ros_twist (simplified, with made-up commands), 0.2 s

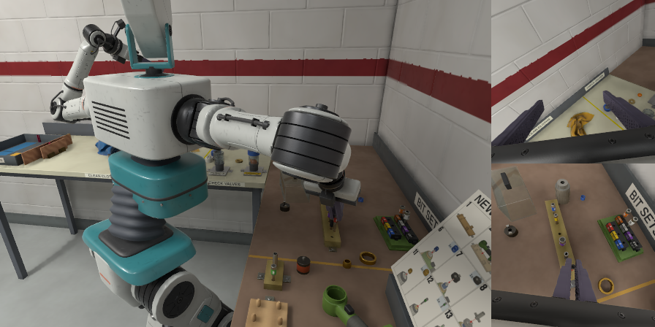R 339 -411 96, 52 8 -85, 15 -99 0, 8. L 358 482 467, 88 15 -45, 4 -97 -24, 128. Base. Camera -379 -713 564, 69 62 -38, 66 -75 -2

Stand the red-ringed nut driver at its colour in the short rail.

right_twist: {linear: {x: 0.144, y: -0.080, z: 0.089}, angular: {x: -0.01, y: -0.02, z: -0.11}}
right_gripper: {position: 0.000}
left_twist: {linear: {x: 0.000, y: 0.000, z: 0.000}, angular: {x: 0.00, y: 0.00, z: 0.00}}
left_gripper: {position: 0.128}
cmd_vel: {linear: {x: 0.000, y: 0.000}, angular: {z: 0.00}}
